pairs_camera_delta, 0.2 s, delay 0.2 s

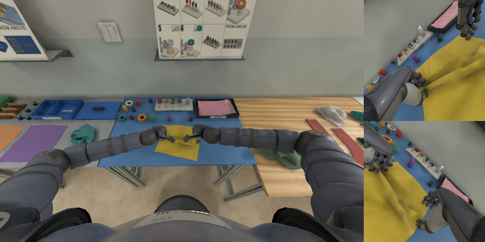R 83 95 705, -3 60 80, -19 -79 59, 42, tips 15 19 125, 21 75 125, 4 75 125, -12 76 122, -28 77 110. L -111 106 737, 3 59 81, -15 80 -58, 1, tips 16 -45 120, 20 -58 123, 4 -64 123, -12 -61 122, -27 -63 109. Base. Head 0 52. Camera 658, 0 -62 -79

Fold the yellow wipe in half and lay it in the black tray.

R: position x=+0 y=+0 z=+0 thumb thumb_x=+0 thumb_y=+0 thumb_z=+0 index index_x=+0 index_y=+0 index_z=+0 middle middle_x=+0 middle_y=+0 middle_z=+0 ring ring_x=+0 ring_y=+0 ring_z=+0 little little_x=+0 little_y=+0 little_z=+0 | L: position x=-1 y=+5 z=+2 rotation rx=-0.6 ry=-0.1 rz=+0.0 grip=-1 thumb thumb_x=+2 thumb_y=-19 thumb_z=-9 index index_x=+0 index_y=+14 index_z=-4 middle middle_x=+1 middle_y=+8 middle_z=+0 ring ring_x=+0 ring_y=+4 ring_z=+0 little little_x=+0 little_y=+4 little_z=+0 | base forward=+0 left=+0 turn_left=+0.0 | head pan=+0.1 tilt=+0.0
